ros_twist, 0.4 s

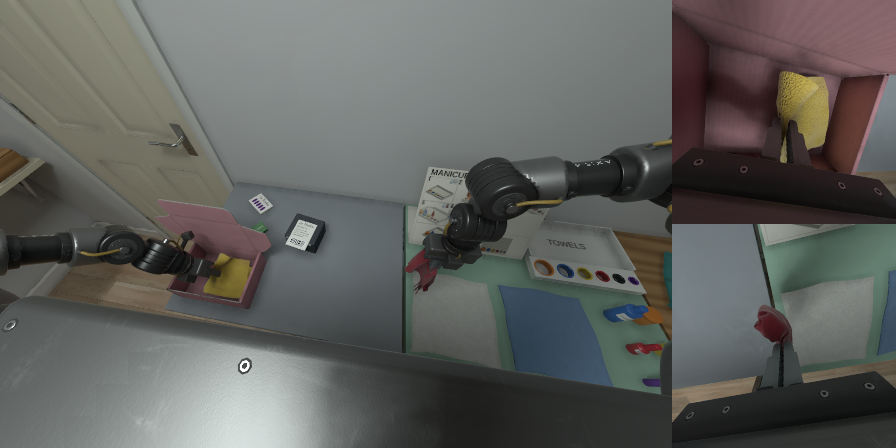R 400 -218 224, 3 0 -100, 1 -100 0, 3. L 342 449 71, 20 -21 -96, -7 -98 20, 8. Base. Head 8 56. Camera 120 10 782, 55 8 -83, 14 -99 0

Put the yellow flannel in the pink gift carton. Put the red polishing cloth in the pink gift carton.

right_twist: {linear: {x: 0.000, y: 0.000, z: 0.000}, angular: {x: 0.00, y: 0.00, z: 0.00}}
right_gripper: {position: 0.005}
left_twist: {linear: {x: 0.002, y: 0.137, z: -0.086}, angular: {x: 0.33, y: 0.00, z: 0.07}}
left_gripper: {position: 0.028}
cmd_vel: {linear: {x: 0.000, y: 0.000}, angular: {z: 0.000}}
head: {pan: 0.00, tilt: 0.00}
